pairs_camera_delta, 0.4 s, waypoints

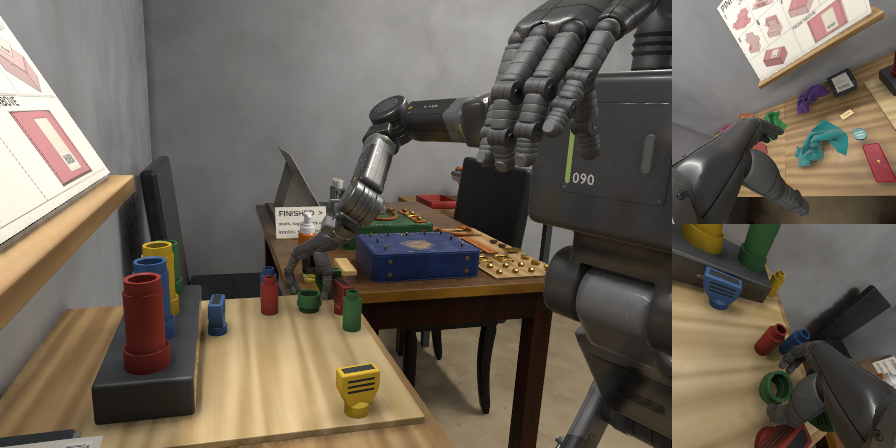R -56 140 1076, -2 97 22, -89 -12 44, 55, tips 15 11 124, 24 82 125, 7 81 125, -10 40 66, -21 39 60. L 162 -59 397, -2 97 22, 84 -10 54, 96, tips 15 12 123, 21 -106 124, 4 -106 125, -13 -107 122, -28 -104 102. Base. Camera 434, 2 -97 -22

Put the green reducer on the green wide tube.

R: position x=-1 y=+5 z=+1 rotation rx=+0.1 ry=+0.0 rz=+0.1 grip=-13 thumb thumb_x=+0 thumb_y=+6 thumb_z=+0 index index_x=+0 index_y=-8 index_z=+0 middle middle_x=+0 middle_y=-8 middle_z=+0 ring ring_x=+0 ring_y=+0 ring_z=+0 little little_x=+0 little_y=+0 little_z=+0 | L: position x=+0 y=+0 z=+0 | base forward=+0 left=+0 turn_left=+0.0
